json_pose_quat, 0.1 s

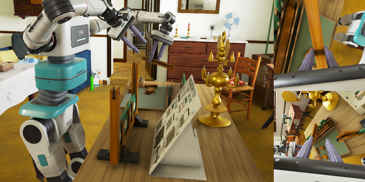R 436 19 359, 49 57 -66, -43 -49 -76, 48. L 452 332 231, -27 -24 -93, -79 -49 36, 35. Base. Camera 725 -1309 546, -21 93 -29, 97 23 3
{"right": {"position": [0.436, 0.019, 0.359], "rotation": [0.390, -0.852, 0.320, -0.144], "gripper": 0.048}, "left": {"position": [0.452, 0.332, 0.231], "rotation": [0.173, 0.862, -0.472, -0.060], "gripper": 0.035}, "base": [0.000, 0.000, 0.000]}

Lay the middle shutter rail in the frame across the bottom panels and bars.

{"right": {"position": [0.436, 0.052, 0.359], "rotation": [0.422, -0.847, 0.288, -0.143]}, "left": {"position": [0.446, 0.284, 0.253], "rotation": [0.201, 0.876, -0.434, -0.069], "gripper": 0.000}}
